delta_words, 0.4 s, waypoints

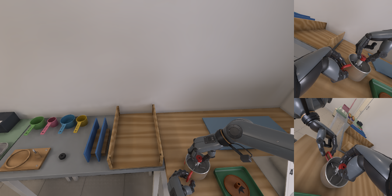R 228 560 323, 0 100 0, -99 0 17, 17, tips 16 29 123, 25 61 124, 6 64 124, -13 40 59. L 173 606 261, 71 50 50, 58 -1 -81, 18, tips 17 -30 123, 25 -64 125, 6 -64 124, -13 -40 67. Base. Camera 650, 0 59 81, 100 0 0

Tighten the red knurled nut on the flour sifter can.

R left 1 cw 23 close 15t507537483i499483493m500480490r500501498 L right 0t500500500i500500500m500500500r500500500 B500500500
